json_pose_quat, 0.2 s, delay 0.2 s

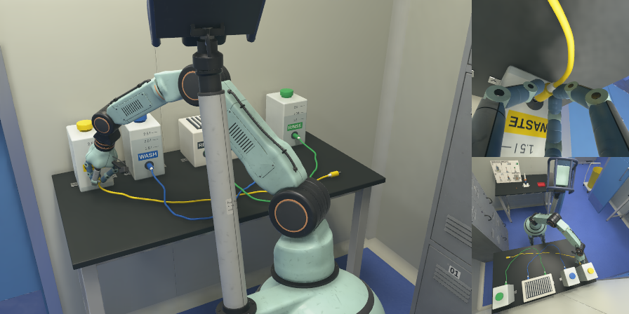R 545 382 850, 37 19 -91, -11 98 16, 10, tips 0 -17 146, 7 8 143, -4 10 142. Base. Camera -784 524 1521, 82 -39 -43, -43 -90 -1
{"arm": {"position": [0.545, 0.382, 0.850], "rotation": [0.192, -0.039, 0.976, 0.090], "gripper": 0.010, "thumb": [0.000, -0.017, 0.146], "index": [0.007, 0.008, 0.143], "middle": [-0.004, 0.010, 0.142]}, "base": [0.000, 0.000, 0.000]}

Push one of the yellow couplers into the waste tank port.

{"arm": {"position": [0.553, 0.382, 0.851], "rotation": [0.193, -0.039, 0.976, 0.091], "gripper": 0.000, "thumb": [0.000, 0.003, 0.136], "index": [-0.008, -0.005, 0.132], "middle": [0.007, -0.004, 0.132]}}
